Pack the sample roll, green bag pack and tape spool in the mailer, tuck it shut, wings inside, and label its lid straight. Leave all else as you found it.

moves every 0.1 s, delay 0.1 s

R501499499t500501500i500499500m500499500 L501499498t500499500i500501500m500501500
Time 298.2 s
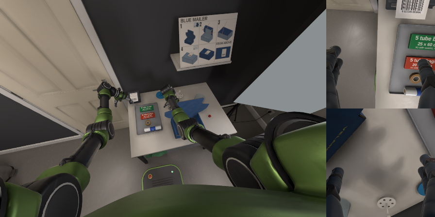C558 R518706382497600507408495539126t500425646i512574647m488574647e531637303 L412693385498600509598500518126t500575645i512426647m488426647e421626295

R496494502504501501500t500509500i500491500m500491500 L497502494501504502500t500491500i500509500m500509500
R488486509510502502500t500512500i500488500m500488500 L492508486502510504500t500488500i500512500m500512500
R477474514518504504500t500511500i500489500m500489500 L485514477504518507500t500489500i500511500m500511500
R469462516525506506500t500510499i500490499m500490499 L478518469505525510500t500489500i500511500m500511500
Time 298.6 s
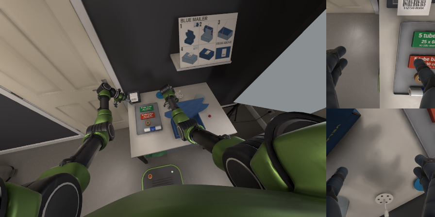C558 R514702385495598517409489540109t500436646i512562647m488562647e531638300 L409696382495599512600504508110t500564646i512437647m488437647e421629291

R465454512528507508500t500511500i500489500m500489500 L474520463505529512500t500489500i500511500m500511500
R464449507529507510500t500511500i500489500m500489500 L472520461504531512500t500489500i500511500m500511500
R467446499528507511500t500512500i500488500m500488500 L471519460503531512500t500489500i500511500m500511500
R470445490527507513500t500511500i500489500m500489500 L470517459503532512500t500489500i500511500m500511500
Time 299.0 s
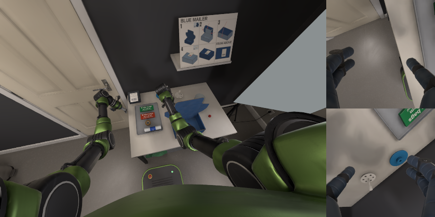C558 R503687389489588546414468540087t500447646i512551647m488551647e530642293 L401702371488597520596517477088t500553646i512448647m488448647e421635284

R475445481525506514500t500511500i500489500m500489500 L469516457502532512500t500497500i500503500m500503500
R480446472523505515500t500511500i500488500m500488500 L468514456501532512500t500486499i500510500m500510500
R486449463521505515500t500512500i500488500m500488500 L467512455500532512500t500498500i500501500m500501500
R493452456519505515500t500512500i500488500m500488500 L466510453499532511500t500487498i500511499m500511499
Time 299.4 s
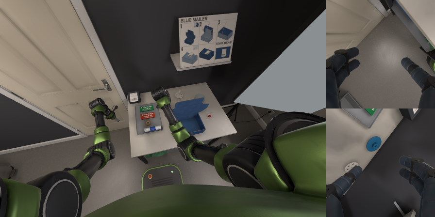C558 R493665381480565573426441532057t500462646i512536647m488536647e534650277 L387709355484594530573532439065t500540646i512458647m488458647e422644271

R501458450515504514500t500505499i500496499m500496499 L466508452498532511500t500503500i500499500m500499500
R509464446512503514500t500514497i500489498m500489498 L466506451497532510500i500499500m500499500
R518473444509502512500t500505499i500496499m500496499 L467505450496533510500
R527483444505502510500t500513497i500490498m500490498 L467504450495533509500
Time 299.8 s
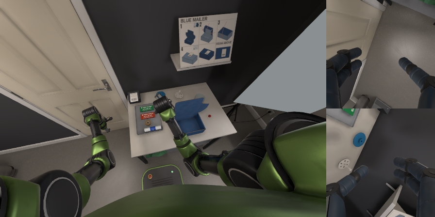C558 R494653366475549583437426525037t500473644i512528646m488528646e540653264 L377711340485593533544537418066t500542645i512459647m488459647e422647263

R535494446501501508500t500496501i500502501m500502501 L468502450495533509500
R541505451497501507500 L469501449494533508500
R546517458493502506500t500493502 L470499449493532508500
R548526466490504505500 L471499450492532507500
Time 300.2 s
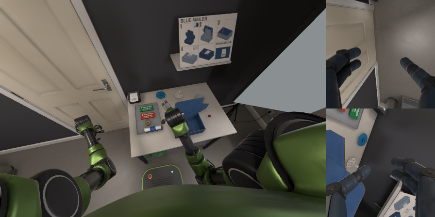C558 R506651348471546584445420525037t500473645i512527646m488527646e553655246 L365712322490594533504534406068t500543646i512458647m488458647e424651254

R549533475488505506500 L472498451492532507500
R549538483488507509500 L473497451491533506500
R550539491489511513500 L474496452490533506500
R552539498491515516500 L474496452489532506500
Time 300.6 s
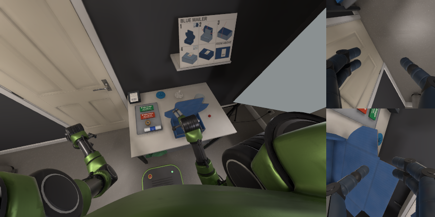C558 R525665340472556578458420542039t500471645i512528647m488528647e557651226 L354712303496597526459522411068t500543646i512458647m488458647e426653245

R550533503494516517500 L475494453489532507500
R544524507497515516500 L475494454489532507500
R532514506499511511500 L477493459489529507500
R517506503500507506500 L481493465490524506500
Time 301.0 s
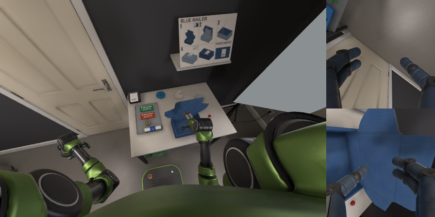C557 R540674341475555579480417552039t500471645i512528647m488528647e550650222 L346710288497599516430509429068t500543646i512458647m488458647e429654241

R507502500 L487494476493516505500
R502500499500501500500 L494497486496509503500
L498499495
L500499499
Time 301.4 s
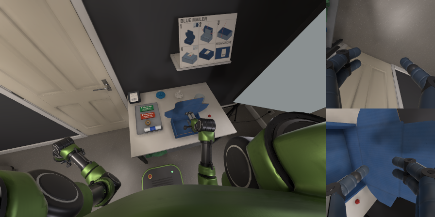C557 R543675342476554580485416552039t500471645i512528647m488528647e547650223 L342709280494599508418500443068t500543646i512458647m488458647e431654238

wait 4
L501499499
hold
hold
L501499499
B499501495
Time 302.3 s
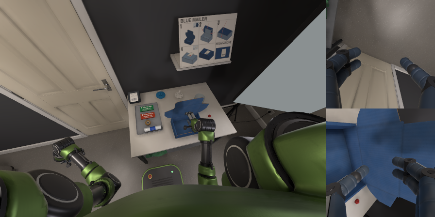C557 R543675342476555580484416552039t500471645i512528647m488528647e547650223 L342709280494599508418500443068t500543646i512458647m488458647e431654238

B497502487
R501499498 B494503479
B492504472
B490505464
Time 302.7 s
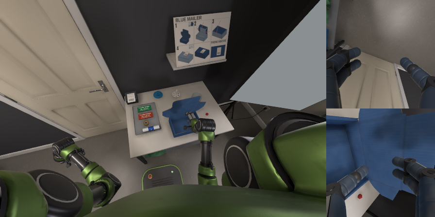C558 R543675342476555580484416552039t500471645i512528647m488528647e547650223 L342709280494599508418500443068t500543646i512458647m488458647e431654237

B489506456
B487508449
B485509443
B484510437
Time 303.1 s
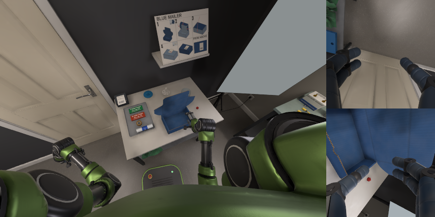C558 R542675342476555580485416552039t500471645i512528647m488528647e547650224 L342709280494599508418500443068t500543646i512458647m488458647e431654237

B483510432
B481511428
B480512425
B480512422
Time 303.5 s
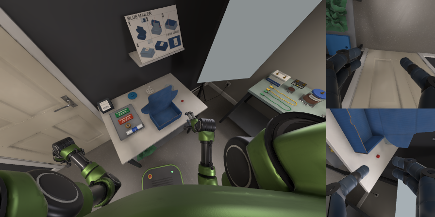C558 R542675342476555580485416552039t500471645i512528647m488528647e547650222 L342709280494599508418500443068t500543646i512458647m488458647e431654237

B480512420
B479513419
B479513418
B479513419
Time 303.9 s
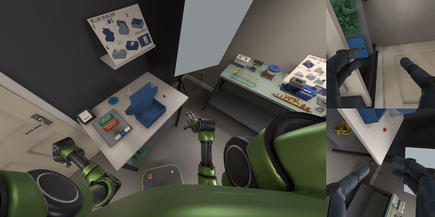C558 R543675342476555580484416552039t500471645i512528647m488528647e547650222 L342709280494599508418500443068t500543646i512458647m488458647e431654238

B480513421
B480512423
B481511426
B482511430
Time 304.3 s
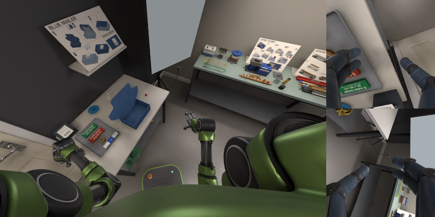C557 R543675342476555580484416552039t500471645i512528647m488528647e547650225 L342709280494599508418500443068t500543646i512458647m488458647e431654237

B483510435
B485509440
B486508446
B488507453
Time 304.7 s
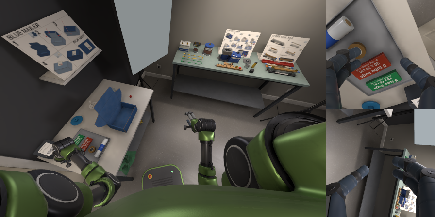C557 R543675342476554580484416552039t500471645i512528647m488528647e547650225 L342709280494599508418500443068t500543646i512458647m488458647e431654237

B490506460
L501499500 B492505467
B493503475
B495502484
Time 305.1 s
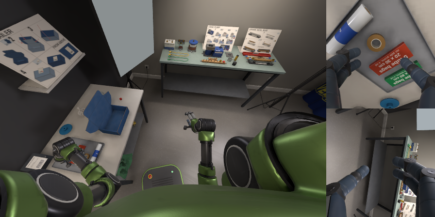C557 R543675342476555580484416552039t500471645i512528647m488528647e547650224 L342709280494599508418500443068t500543646i512458647m488458647e431654238

B498501492
hold
hold
hold
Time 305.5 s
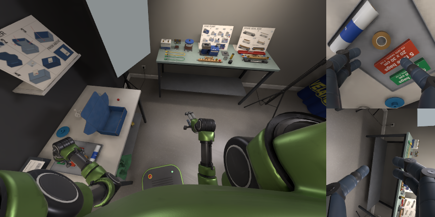C557 R543675342476555580484416552039t500471645i512528647m488528647e547650223 L342709280494599508418500443068t500543646i512458647m488458647e431654238

hold
hold
L501500499
L501505498
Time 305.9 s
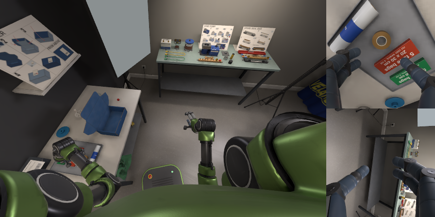C558 R543675342476555580484416552039t500471645i512528647m488528647e547650222 L342709280494599508418500443068t500543646i512458647m488458647e431654238

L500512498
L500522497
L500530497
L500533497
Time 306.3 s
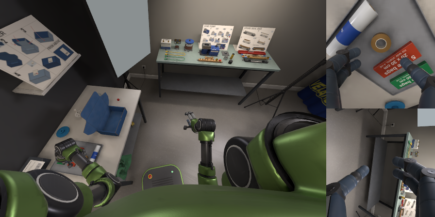C558 R543675342476555580484416552039t500471645i512528647m488528647e547650222 L342714280494599508418500443068t500543646i512458647m488458647e431654238

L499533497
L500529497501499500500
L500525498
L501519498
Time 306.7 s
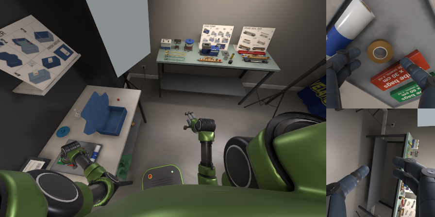C557 R543675342476555580484416552039t500471645i512528647m488528647e547650223 L341726279494599509418500443068t500543646i512458647m488458647e430654238

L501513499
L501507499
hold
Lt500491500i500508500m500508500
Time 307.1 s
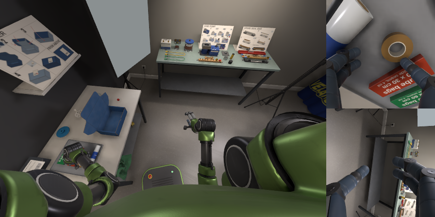C557 R542675342476555580485416552039t500471645i512528647m488528647e547650223 L341729279493599509418499442068t500543645i512458647m488458647e429654239

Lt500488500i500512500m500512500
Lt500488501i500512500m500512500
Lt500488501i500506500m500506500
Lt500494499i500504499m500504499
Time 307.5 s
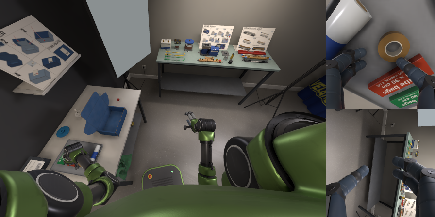C557 R543675342476555580484416552039t500471645i512528647m488528647e547650223 L340729279493599509418499442049t500535645i512469647m488469647e429654239

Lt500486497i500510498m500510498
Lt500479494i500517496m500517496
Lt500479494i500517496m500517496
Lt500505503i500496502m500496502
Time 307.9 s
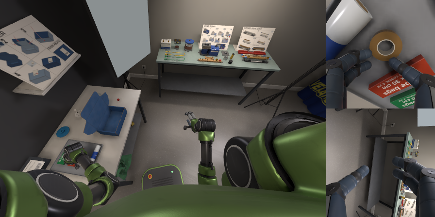C557 R543675342476555580484416552039t500471645i512528647m488528647e547650222 L341730279494599509418500442015t500515641i512483644m488483644e429654239

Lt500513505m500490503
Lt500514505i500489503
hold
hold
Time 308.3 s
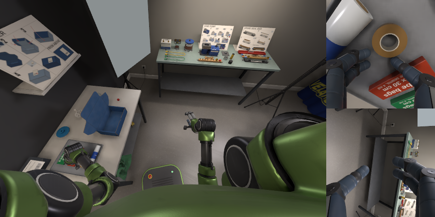C557 R543675342476555580484416552039t500471645i512528647m488528647e547650222 L341730279494599509418500442035t500527646i512474647m488475647e430654239

hold
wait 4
L501493499500498500500t500508500i500492500m500492500
L501486499500495500500t500516500i500485500m500484500
L501478498500491500500
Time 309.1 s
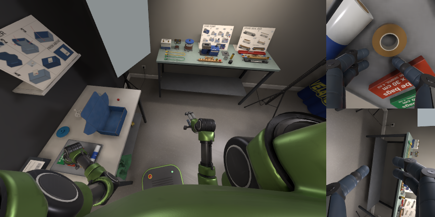C557 R543675342476555580484416552039t500471645i512528647m488528647e547650222 L341728279494599509420500441049t500534646i512468647m488468647e430654239

L502474495500486500500
L504480490500482500500
L505490486499480500500t500501500
L506498483499478500500
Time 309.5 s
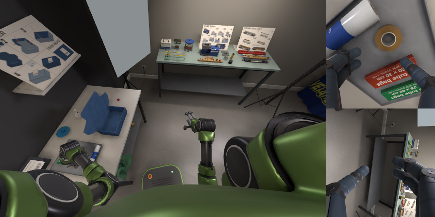C558 R543675342476555580484416552039t500471645i512528647m488528647e547650222 L342722277492599508430500428067t500543646i512459647m488458647e430654238

L505501482500478500500
L505506484500480500500
L504511487500484500500
L503516492499490500500
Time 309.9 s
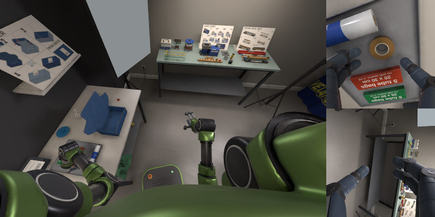C557 R543675342476555580484416552039t500471645i512528647m488528647e547650223 L344723271491599505451500413068t500543646i512459647m488458647e430654238

L502518496
L501517498
L500513499
L500507499
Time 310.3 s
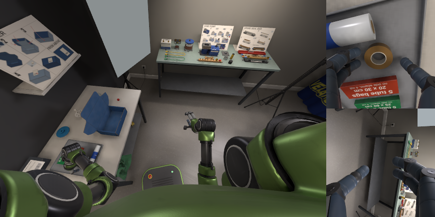C558 R543675342476555580484416552039t500471645i512528647m488528647e547650222 L344729270490599504457499410068t500543646i512459647m488458647e429654239

hold
hold
Lt500496500i500504500m500504500
Lt500488500i500512500m500512500
Lm500512500
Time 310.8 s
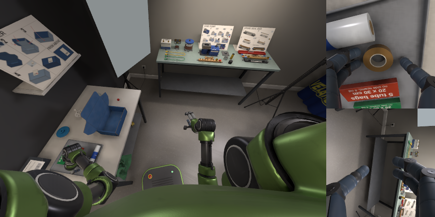C557 R543675342476555580484416552039t500471645i512528647m488528647e547650223 L344730270490599504457499410065t500541646i512460647m488460647e428654239

Lt500488500i500512500m500512500
Lt500494499i500505499m500504499
Lt500487497i500510498m500510498
Lt500480493i500515496m500515496
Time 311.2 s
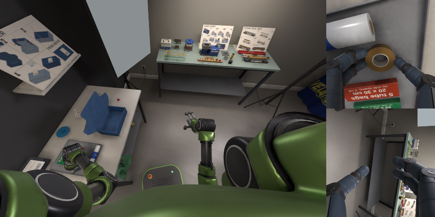C557 R543675342476555580484416552039t500471645i512528647m488528647e547650222 L344730270490599504457499410044t500531646i512470647m488470646e428654239

Lt500479493i500517496m500517496
Lt500479493i500519495m500518495
Lm500519495
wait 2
L500485500
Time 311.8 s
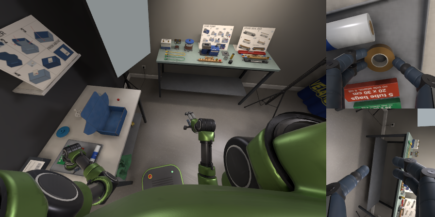C557 R543675342476555580484416552039t500471645i512528647m488528647e547650222 L344730270490599504457499410041t500529645i512470647m488470646e428654239

L501470502501501500500
L506457509502503499500
L513454517503507499500
L522462528505511498500
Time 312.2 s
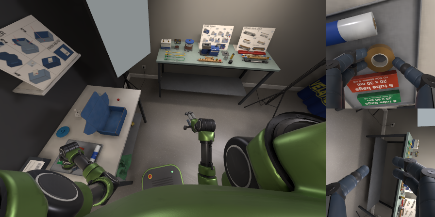C558 R543675342476555580484416552039t500471645i512528647m488528647e547650222 L344722271491599505455500410041t500529645i512470647m488470646e430654238

L530474537506515497500
L535485543507518496500
L538491545507519496500
L539492545505519497500
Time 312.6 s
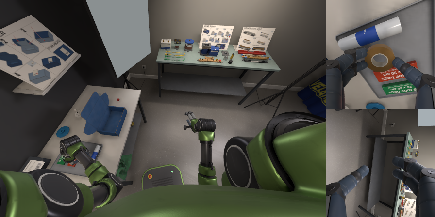C557 R543675342476555580484416552039t500471645i512528647m488528647e547650223 L354712283495599512441507419041t500529645i512470647m488470646e434655237

L540492544504519498500
L540491545501518499500
L538489546499518501500
L532487550497518503500
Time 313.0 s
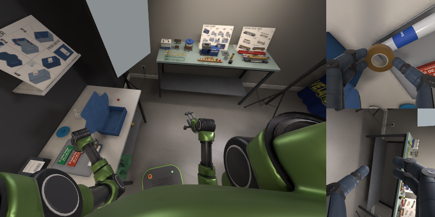C557 R543675342476555580484416552039t500471645i512528647m488528647e547650223 L369708302501599517423512437041t500529645i512470647m488470646e436655237

L527487553497519504500
L519489556497521504500
L514492558497522504500
L509497559498524504500
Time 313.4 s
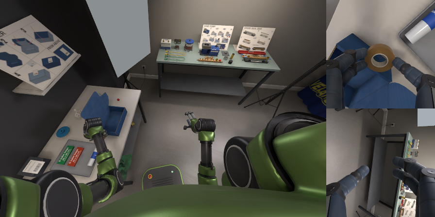C558 R543675342476555580484416552039t500471645i512528647m488528647e547650222 L377705318500599513411506454041t500529645i512470647m488470646e434654243

L506502557499524504500
L503511545499519503500
L502517531500513503500
L501515515501507502500
